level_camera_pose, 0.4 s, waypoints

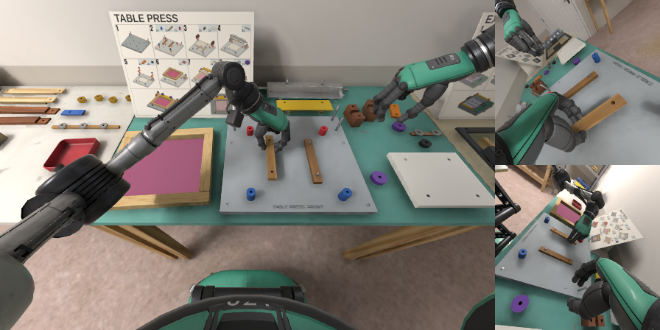R 338 281 336, 0 100 1, -97 0 25, 29, tips 15 25 124, 24 69 125, 7 69 125, -10 41 65, -21 39 59. L 65 389 336, 0 100 -1, -100 0 2, 17, tips 14 -30 124, 23 -62 125, 6 -62 125, -10 -43 56, -22 -42 51. Base. Head 0 46. Camera 440, 0 82 57, 100 0 0
R584570334500600501403500525029t500500500i500500500m500500500r500500500l500500500 L516597334500600499400500502017t500500500i500500500m500500500r500500500l500500500 B500500500 E500500

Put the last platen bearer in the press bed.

Ri500499500l501500500 L516600334500600499400500502002t500490497i500505499m500505498
